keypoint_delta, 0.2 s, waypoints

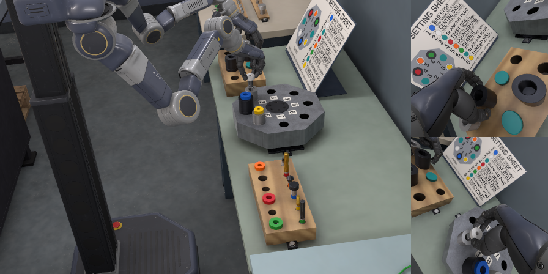R 71 868 1553, 0 100 0, 86 0 50, 21, tips 16 29 124, 25 65 126, 7 65 125, -10 43 56, -22 42 51. L 81 939 1890, 0 100 0, -94 0 34, 55, tips 15 -12 124, 24 -82 125, 6 -82 125, -10 -40 66, -21 -40 59. Base. Camera 1820, -5 58 81, 100 9 0

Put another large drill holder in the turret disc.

R502527500511500506488500492t505538482i496479492m499481491r500499501l500500500 L501501500511500497485500505t500494500i500508500m500508500r500500500l500500500 B500500500
